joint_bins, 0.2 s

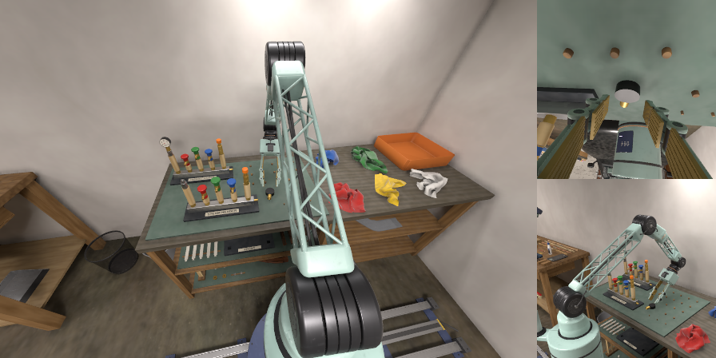R joints 39 58 84 5 82 4, 561 -392 76, -49 51 -70, -72 -69 0, 66. Torso joints 149. Base. Head -45 41. Camera 39 150 766, 53 -53 -66, -71 -70 0

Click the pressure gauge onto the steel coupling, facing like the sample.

128 128 128 128 128 128 95 128 128 128 128 128 128
